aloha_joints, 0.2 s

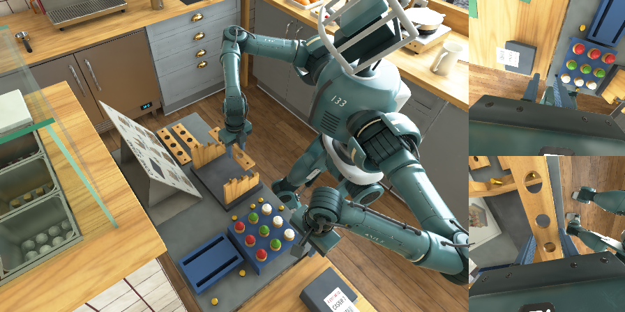R joints 101 23 -103 104 -81 79 -34, 408 -40 134, -1 1 -100, -92 -40 0, 45. L joints 134 88 -118 122 100 -103 58, 327 390 217, 1 0 -100, 41 -91 0, 29. Torso joints 415. Base. Camera 574 653 966, -14 -62 -77, -97 24 -1
[2.345, 1.543, -2.052, 2.130, 1.743, -1.801, 1.020, 0.26, 1.771, 0.395, -1.791, 1.822, -1.411, 1.377, -0.593, 0.41, 0.415, 0.000, 0.000, 0.000]

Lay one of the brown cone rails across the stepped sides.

[2.345, 1.544, -2.052, 2.130, 1.742, -1.801, 1.019, 0.26, 1.768, 0.362, -1.793, 1.818, -1.420, 1.375, -0.572, 0.32, 0.415, 0.000, 0.000, 0.000]
